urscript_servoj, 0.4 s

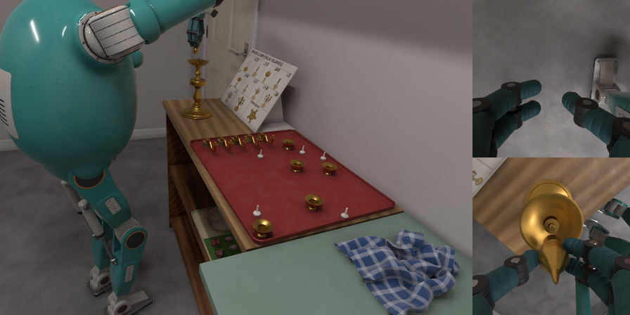R joints 116 28 -78 66 112 -97 -144, 474 32 1126, -4 0 -100, -88 -48 3, 21, tips 0 -19 145, 12 19 146, -12 20 147. L joints 24 44 -97 71 -158 27 -7, 128 330 426, 1 0 -100, 0 -100 0, 20, tips 0 19 146, 12 -18 147, -12 -18 147. Torso joints 486. Base. Camera -337 -1010 1314, 64 60 -48, 71 -70 8
servoj([2.0250, 0.4881, -1.3645, 1.1580, 1.9551, -1.6897, -2.5220]) # right
rq_move(212) # right
set_thumb([0.000, -0.019, 0.145]) # right
set_index([0.012, 0.019, 0.146]) # right
set_middle([-0.012, 0.020, 0.147]) # right
servoj([0.4102, 0.7627, -1.6963, 1.2317, -2.7606, 0.4749, -0.1283]) # left
rq_move(215) # left
set_thumb([0.000, 0.019, 0.146]) # left
set_index([0.012, -0.018, 0.147]) # left
set_middle([-0.012, -0.018, 0.147]) # left
set_torso([0.486])
set_base([0.000, 0.000, 0.0000])

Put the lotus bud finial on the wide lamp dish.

servoj([2.0181, 0.4891, -1.3655, 1.1691, 1.9454, -1.6800, -2.5252]) # right
rq_move(242) # right
set_thumb([0.000, -0.003, 0.139]) # right
set_index([0.012, 0.008, 0.142]) # right
set_middle([-0.012, 0.006, 0.142]) # right
servoj([0.4099, 0.7613, -1.6975, 1.2291, -2.7583, 0.4734, -0.1293]) # left
rq_move(214) # left
set_thumb([0.000, 0.019, 0.145]) # left
set_base([0.000, 0.000, -0.0001])
